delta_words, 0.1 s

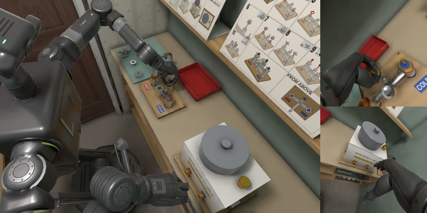R -4 598 114, 0 100 0, 99 0 17, 96, tips 15 -12 123, 21 106 124, 4 106 125, -13 107 122, -28 104 102. L 35 740 668, -1 100 1, -97 0 -23, 21, tips 16 -27 124, 24 -62 125, 7 -65 125, -9 -41 57, -21 -40 52. Base. Camera 834, -2 82 57, 100 2 0

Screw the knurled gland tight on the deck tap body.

R right 0t500500500 L left 1 down 1 tipnear 1 cw 22 close 15t501477493i498511496m499512495r500500500l500500500 B500500500
